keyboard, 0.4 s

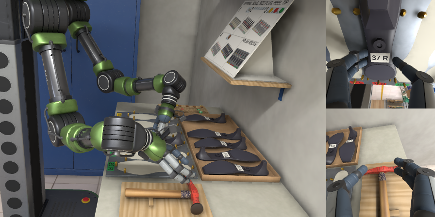R 99 408 676, 81 58 7, 7 3 -100, 56, tips 0 -37 146, 12 36 147, -12 36 147. L 14 488 1019, -25 97 1, 2 2 -100, 51, tips 0 33 145, 12 -33 146, -12 -36 146. Base. Camera 1321, 3 33 94, 100 -9 0

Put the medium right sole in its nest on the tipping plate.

R> x1 L> f1 x13 thumb 0 15 3 index 0 -9 2 middle 0 -14 3
